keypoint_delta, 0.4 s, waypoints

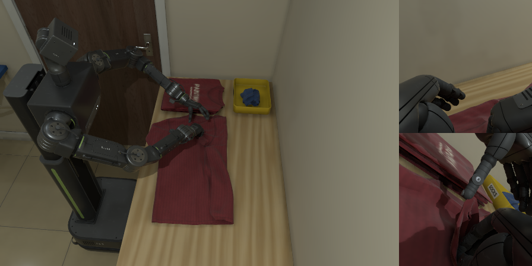R -16 1252 1063, 11 98 19, 48 -22 85, 0, tips 13 41 101, 18 48 105, 3 45 104, -10 43 103, -23 45 92. L 0 1176 1102, 24 77 -60, -93 37 9, 81, tips 11 9 102, 18 -90 104, 4 -90 105, -11 -90 102, -24 -88 86. Base. Camera 1265, 0 76 65, 100 -1 0

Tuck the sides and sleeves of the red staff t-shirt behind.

R501508498499500498499500498t500494502i500499500m500500500r500500500l500500500 L501495501497501501497502500t503506498i500500499m500500500l500500500 B500500500
